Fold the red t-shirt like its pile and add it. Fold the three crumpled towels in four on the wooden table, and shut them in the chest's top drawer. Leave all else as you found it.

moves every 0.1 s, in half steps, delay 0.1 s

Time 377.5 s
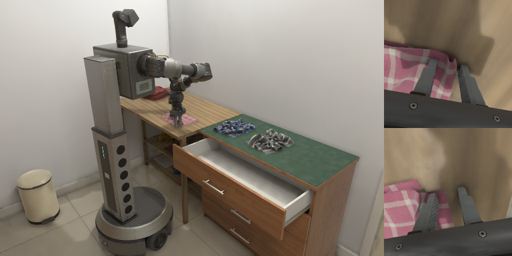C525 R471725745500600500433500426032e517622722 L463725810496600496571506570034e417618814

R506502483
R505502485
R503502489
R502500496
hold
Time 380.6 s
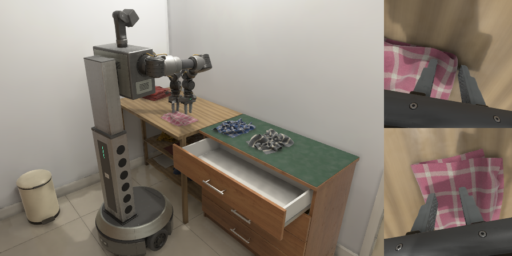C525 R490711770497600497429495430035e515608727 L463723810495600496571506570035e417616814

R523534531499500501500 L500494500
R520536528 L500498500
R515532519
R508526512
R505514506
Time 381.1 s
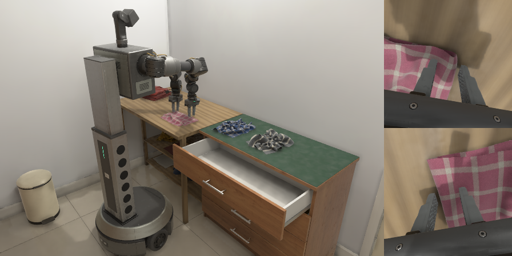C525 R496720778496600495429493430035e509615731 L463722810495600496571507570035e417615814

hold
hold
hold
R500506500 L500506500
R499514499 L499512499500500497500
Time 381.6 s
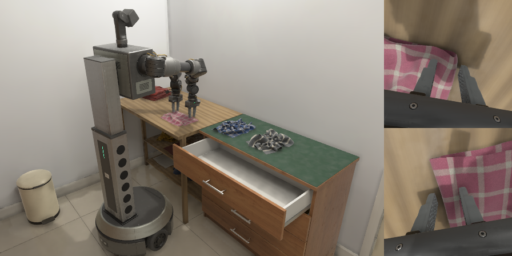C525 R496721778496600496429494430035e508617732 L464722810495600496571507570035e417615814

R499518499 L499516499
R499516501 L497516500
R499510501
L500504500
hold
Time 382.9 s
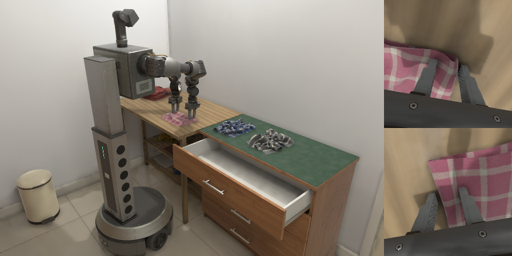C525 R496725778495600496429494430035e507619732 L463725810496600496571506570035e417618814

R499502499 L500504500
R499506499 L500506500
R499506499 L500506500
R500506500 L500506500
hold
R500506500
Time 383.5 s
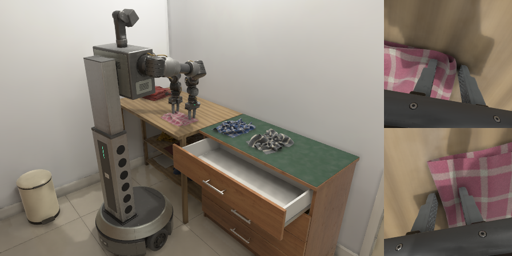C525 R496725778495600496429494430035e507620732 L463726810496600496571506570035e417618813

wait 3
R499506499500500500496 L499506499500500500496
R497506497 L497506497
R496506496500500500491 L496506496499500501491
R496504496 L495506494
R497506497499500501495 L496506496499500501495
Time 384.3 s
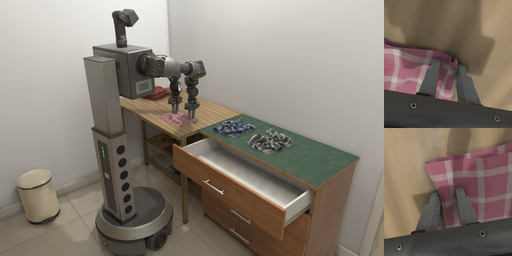C525 R495725777495600496429494430026e507620732 L463726810495600495571507570025e417618814

R496506496 L493506495
R495506494499500501493 L494506497499500501494
R495504494499500501500 L493506495
R495504494499500501493 L495506494499500501494
R495504494499500501500 L495504494
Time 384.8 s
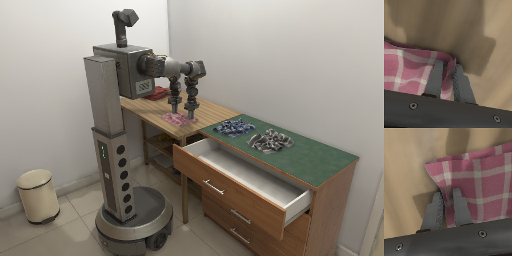C525 R494725777494600495429492430012e507620731 L462725809495600494571508570013e417618814

R496506493499500501496 L495506494499500501495
R496504493 L493506495
R496504493497500503500 L492506494499500501500
R496504493 L492506494
L495506494500500503500
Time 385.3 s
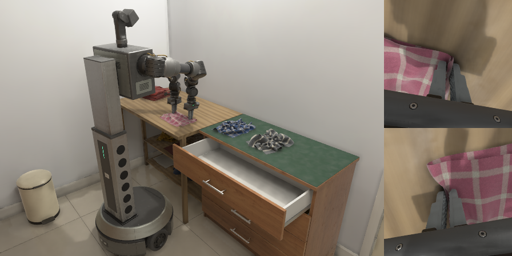C525 R493725776493600494429490430007e507620731 L461725808494600493571509570008e416618815

R499506496
hold
L497506500499500501500
hold
hold
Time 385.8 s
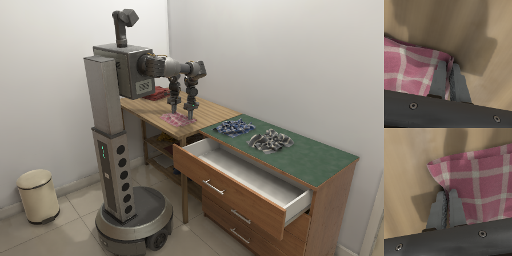C525 R493725775493600493429490430007e507620731 L460725807493600493571510570008e416618815

hold
hold
R500500500 L500500500500500500500
hold
R500502500500500500495 L500502500
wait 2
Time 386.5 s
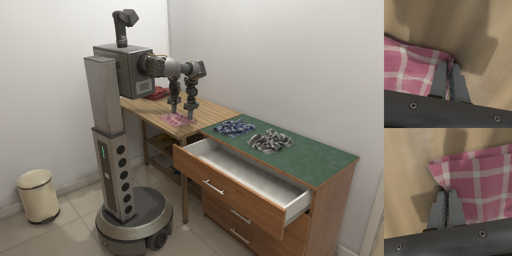C525 R493725775493600493429490430006e507620731 L461725807494600492570510570007e416618815

R500500500 L500500500
hold
hold
hold
R500500500500500500508 L500502500500500500505
R501504499 L499504499
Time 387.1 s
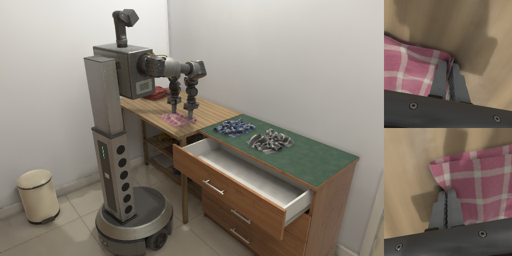C525 R493725775493600493429490430002e507620731 L461725807493599492571510570007e416618815

R500506497 L497508497
hold
L497504500
hold
R499504499500500500495 L499504499501500501494
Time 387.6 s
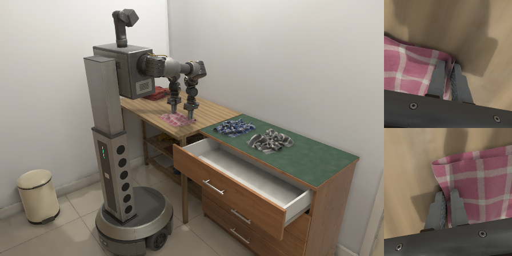C525 R493726775493600493429490430010e507620731 L460726807494600492571510570012e416618815

R499504499500500500495 L499504499501500501494
R500504500499500501495 L499506499500500500494
R503506500
L499506501
hold
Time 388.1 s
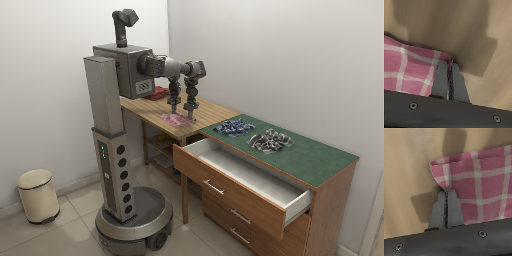C525 R493725775492599493429489430003e507620731 L460726807494600493570510570005e416619815

hold
L500506500499500501490
hold
hold
hold
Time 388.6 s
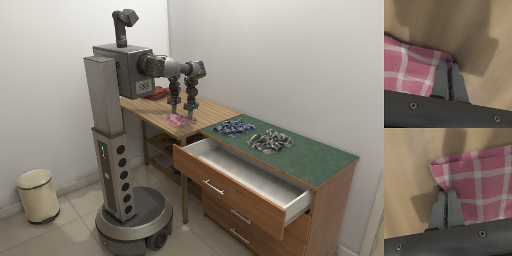C525 R493725775492599493429489430003e507620731 L460726807493599492570510570004e416619814

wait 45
R503504500501500499505
R504504499500500497509
R506502500502500496500
R507500502502500496520
hold
R503498503501500499516
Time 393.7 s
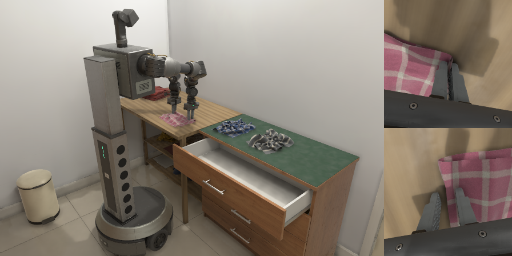C525 R494725775494600494429492430025e508620731 L460726807493599492570511570004e416619814

R503496506
R504494507501500499510
R503496506
R501496504
hold
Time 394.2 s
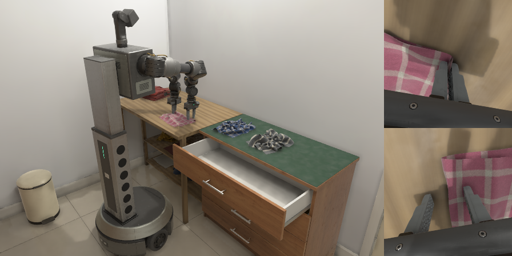C525 R494724776495600495429493430048e508619731 L460726807493599492570511570004e416619814

hold
hold
R500504500
R499506501
R499506501499500501500
R499504501
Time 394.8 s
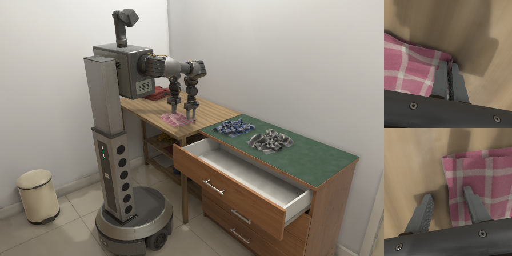C525 R494725777495600495429493430048e507619731 L460726807493599492570511570004e416619814

hold
R500502500
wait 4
R501502501
R501506501
R500508500
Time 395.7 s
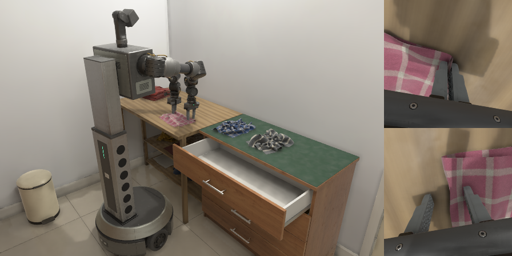C525 R494725777495600494429492430048e507620732 L460726807493599492570511570004e416619814

R500508500
hold
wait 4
R500494500500504500500
R500486497499506501500
R495486491500506503497
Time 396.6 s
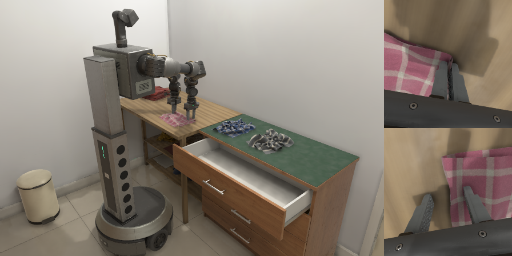C525 R494725777495600495428493431048e507620731 L460726807493599492570510570004e416619814

R488492484501506501500
R485500481500504500500
R485506484
R491514490
R496516496
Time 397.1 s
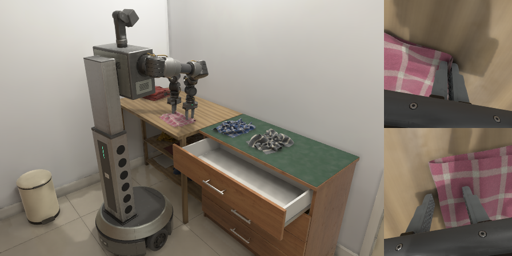C525 R491724773494600495426493433045e510619729 L460726807493599492570511570004e416619814

R501512499
hold
hold
hold
R500506500
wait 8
R500508500499500501495
R499506499
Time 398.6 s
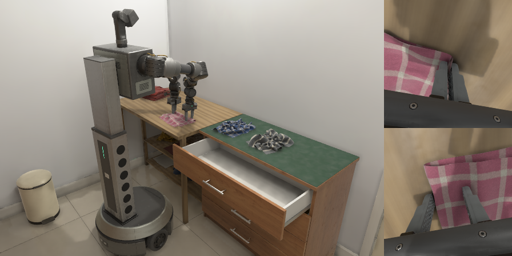C525 R491725772495600495426493434045e510621728 L460726807493599492570510570004e416619814

R496506496499500501490
R495506494
R495506494499500501494
R495506494497500503500
R496506496498500504494
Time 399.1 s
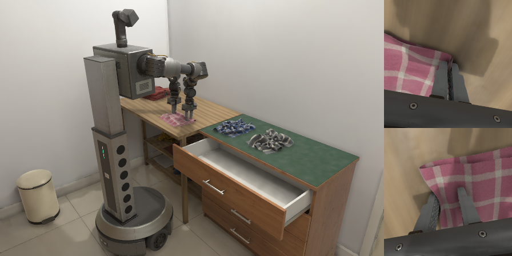C525 R490725772494600494426492434030e510621728 L460726807493599492570510570004e416619814

R495506494
R495506494499500501493
R495506494
R495506494499500501493
R496506493
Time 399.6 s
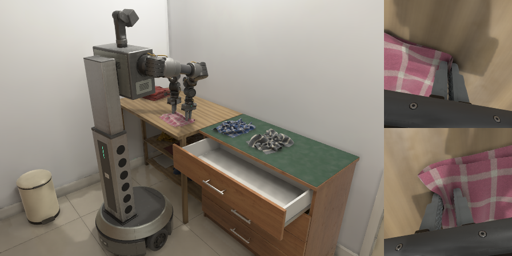C525 R489725771492599493426490434019e510621728 L460726807493599492570510570004e416619814

R496508493499500501495
R496506493
R495506491497500503495
R495506491
hold
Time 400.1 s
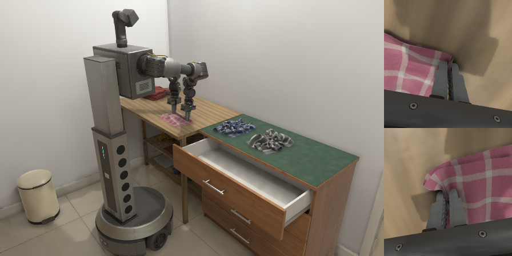C525 R488725770491599493426488434006e511621728 L460726807493599492570510570004e416619814

R497508494
R499508496
hold
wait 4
R497490494499502499500 L494488497504506499500
R495474491502506496500 L490468492506512497500
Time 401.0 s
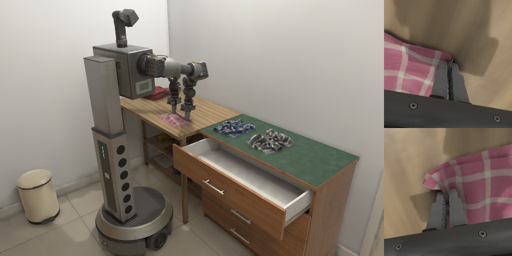C525 R487725769491599492426488434006e511622728 L460725807493599492571510570004e416619814

R493454490505510493500 L488446490506518497500
R491440487506512492500 L487434485504520496500
R489434485505506493500 L482428481506514495500
R489438483503500494500 L480430481504502496500
R488440484502496496500 L480432478503496497500e482448519
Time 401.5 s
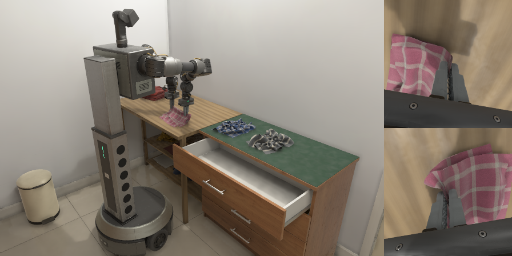C525 R485712766496600497421495439006e516614724 L457711803497600498579504561004e412608820

R488442484502494496500e507476499 L480432478501494499500e484446515
R489442483502492496500e509452498 L478432476503494497500e485448511
R489442483503492497500 L477432475503492497500
R491438484501492499500 L480432475501492499500
R491438487500492497500e501440499 L480432478501492499500
